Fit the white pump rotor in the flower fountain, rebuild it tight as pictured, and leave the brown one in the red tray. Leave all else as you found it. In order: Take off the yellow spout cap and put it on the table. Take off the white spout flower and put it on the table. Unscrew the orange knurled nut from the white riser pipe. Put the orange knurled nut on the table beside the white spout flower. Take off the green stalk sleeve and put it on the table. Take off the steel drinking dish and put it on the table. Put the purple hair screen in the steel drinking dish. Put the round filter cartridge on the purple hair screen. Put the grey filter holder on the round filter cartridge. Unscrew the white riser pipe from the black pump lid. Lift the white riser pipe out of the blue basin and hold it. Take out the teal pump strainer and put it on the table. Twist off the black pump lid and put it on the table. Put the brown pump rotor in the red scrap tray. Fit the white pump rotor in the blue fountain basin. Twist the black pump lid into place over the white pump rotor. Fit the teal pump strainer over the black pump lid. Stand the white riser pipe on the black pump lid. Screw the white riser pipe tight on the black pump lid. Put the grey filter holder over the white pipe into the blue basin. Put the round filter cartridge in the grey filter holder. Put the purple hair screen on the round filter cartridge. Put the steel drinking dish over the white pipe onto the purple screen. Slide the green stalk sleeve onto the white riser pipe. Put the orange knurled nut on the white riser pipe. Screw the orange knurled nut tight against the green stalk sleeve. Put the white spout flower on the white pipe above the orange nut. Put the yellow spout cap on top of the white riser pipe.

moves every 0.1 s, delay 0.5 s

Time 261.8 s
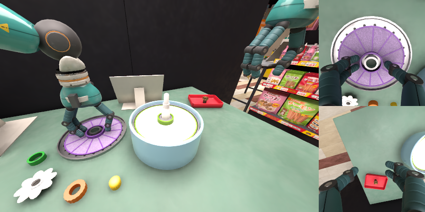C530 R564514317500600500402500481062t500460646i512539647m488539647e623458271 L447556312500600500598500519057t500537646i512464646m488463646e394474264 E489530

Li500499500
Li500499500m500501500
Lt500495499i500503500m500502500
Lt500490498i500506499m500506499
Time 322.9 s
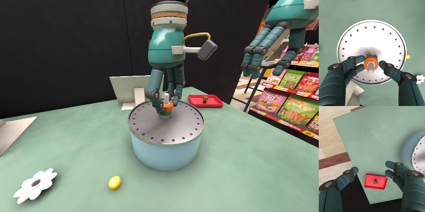C530 R564514317500600500402500481062t500460646i512539647m488539647e623459271 L502530305500600500443500418034t500526645i512475647m488475646e431465280 E489530

L500476500500499500500t500508500i500492500m500492500
L500470500500498500500t500516500i500484500m500484500
L493470497500489500500i500486500
L479479490500470500500t500509500
L467492484500457500500
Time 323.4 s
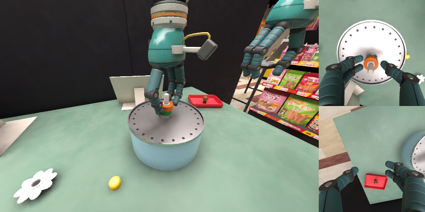C530 R564514317500600500402500481062t500460646i512539647m488539647e623459271 L502529305500600500442499418039t500529645i512472647m488472646e431465280 E489530

L458505481500454500500m500499500
L454514479499455500500
L454518478499457500500
L455520479499459500500
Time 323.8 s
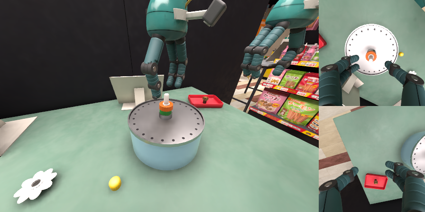C530 R565514317500600500402500481062t500460646i512539647m488539647e623458271 L501517304500600500449500414064t500541646i512460647m488460647e429458280 E489530

L456522480499460500500e459505476
L456524479500461500500
L457525480500462500500
L458527480499461500500
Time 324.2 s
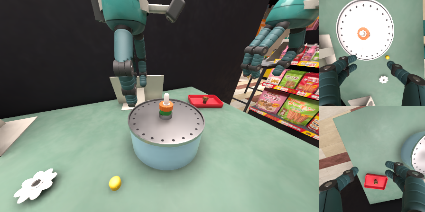C530 R564514317500600500402500481062t500460646i512539647m488539647e623459271 L483518296500600500514500401070t500544646i512457647m488457647e411457275 E489530

L459527481499460500500
L461528482500461501500
L465528484500461501500
L474526488500466500500e484507477
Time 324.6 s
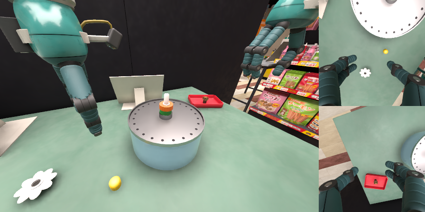C530 R564514317500600500402500481062t500460646i512539647m488539647e623458271 L463527287500600500569500427070t500544646i512457647m488457647e392460264 E489530

L485521493500476500500
L494513497500486500500
L498506499
hold
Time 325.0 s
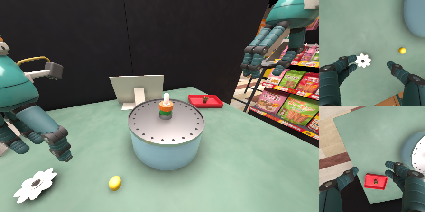C530 R564514317500600500402500481062t500460646i512539647m488539647e623458271 L445540278500600500598500479070t500544646i512457647m488457647e378465249 E489530

hold
L501509499t500497500i500502500m500503500
L502517499
L501517499
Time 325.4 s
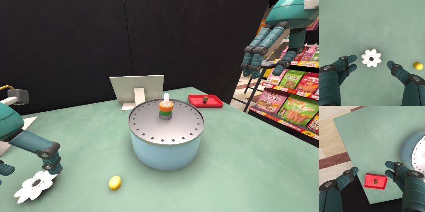C530 R565514317500600500402500481062t500460646i512539647m488539647e623459271 L437549275500600500598500518070t500544646i512457647m488457647e373469242 E489530

L500513500t500497500i500503500m500502500
L500507499t500499500i500501500m500501500
hold
Lt500501500
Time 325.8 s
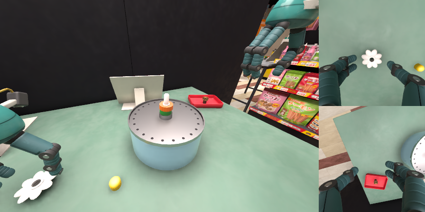C530 R564514317500600500402500481062t500460646i512539647m488539647e623459271 L437551274500600500598500518069t500544646i512458647m488457647e373470242 E489530

Lt500496500i500504500m500504500
Lt500495500i500505500m500505500
Li500505500m500505500
Lt500495500i500505500m500505500
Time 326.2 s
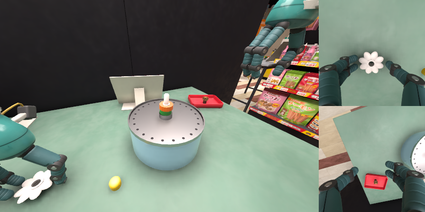C530 R564514317500600500402500481062t500460646i512539647m488539647e623459271 L438557274500600500598500518063t500541646i512460647m488460647e374473243 E489530

Lt500495500i500505500m500505500
Lt500500499i500501500m500501500
Lt500497499i500502499m500502499
Lt500493498i500505499m500504499
Lt500492499m500505499
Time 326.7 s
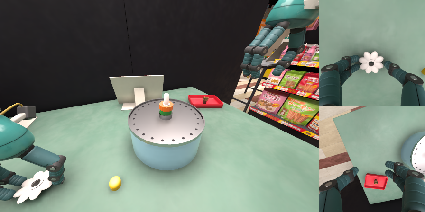C530 R564514317500600500402500481062t500460646i512539647m488539647e623459271 L438557274500600500598500518056t500537646i512464647m488464647e374473243 E489530

L501499500
L501497500
L500495501
L499494501
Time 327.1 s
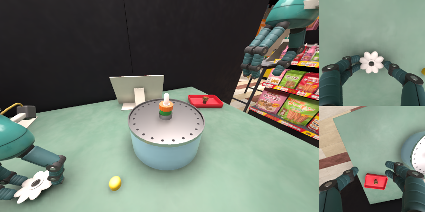C530 R564514317500600500402500481062t500460646i512539647m488539647e623459271 L438557274500600500598500518054t500536645i512465646m488466646e374473243 E489530

L500495500
L500496499
L500498500
hold
hold
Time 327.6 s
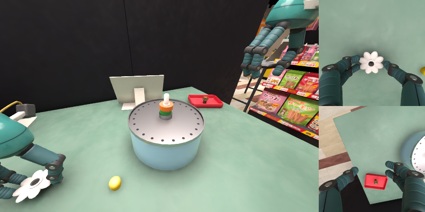C530 R564514317500600500402500481062t500460646i512539647m488539647e623459271 L438555274500600500598500518052t500535645i512466646m488466646e374473243 E489530

hold
hold
hold
L500501500
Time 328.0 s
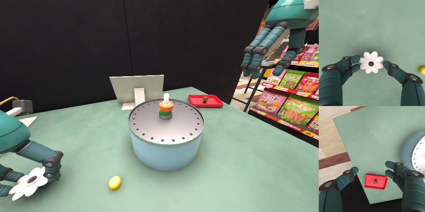C530 R564514317500600500402500481062t500460646i512539647m488539647e623459271 L438554274500600500598500518052t500535645i512466646m488466646e374472242 E489530

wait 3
L502491501
L507481503
L516474508
L526471512
L534470516e523489531
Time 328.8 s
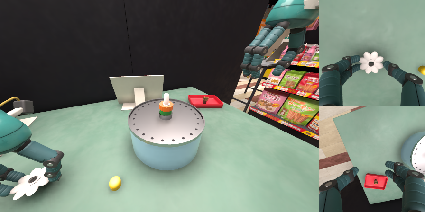C530 R564514317500600500402500481062t500460646i512539647m488539647e623459271 L438554274500600500598500518052t500535645i512466646m488466646e374472243 E489530

L538471518
L539472519
L540473520500499500500
L541475520
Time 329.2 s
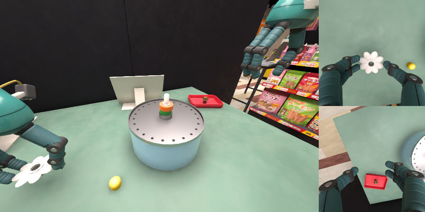C530 R564514317500600500402500481062t500460646i512539647m488539647e623459271 L443545277500600500598500518052t500535645i512466646m488466646e375469245 E489530

L541477519
L542478520
L542478521
L543480521
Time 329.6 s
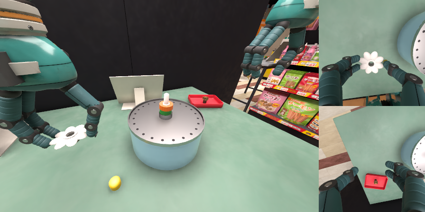C530 R564514317500600500402500481062t500460646i512539647m488539647e623458271 L460532285500600500598500518052t500535645i512466646m488466646e387465259 E489530

L543483520e544488515
L541487519
L536492517
L525502512
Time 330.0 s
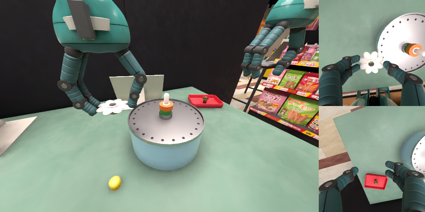C530 R564514317500600500402500481062t500460646i512539647m488539647e623458271 L478521294500600500598500519052t500535645i512466646m488466646e404461271 E489530

L514507507
L505507503
hold
hold
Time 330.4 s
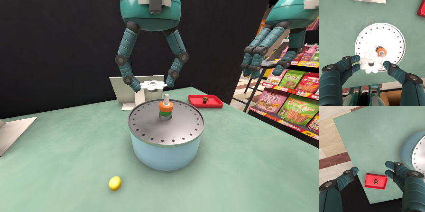C530 R565514317500600500402500481062t500460646i512539647m488539647e623459271 L497515302499600500598501519052t500535645i512466646m488466646e423457279 E489530

hold
L500507500
L500514500500500499500
L500516500
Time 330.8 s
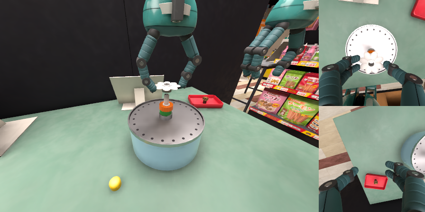C530 R564514317500600500402500481062t500460646i512539647m488539647e623459271 L502517305499600500598501519052t500535645i512466646m488466646e432458280 E489530

L499514500
L500512500
L500508500
L500504500
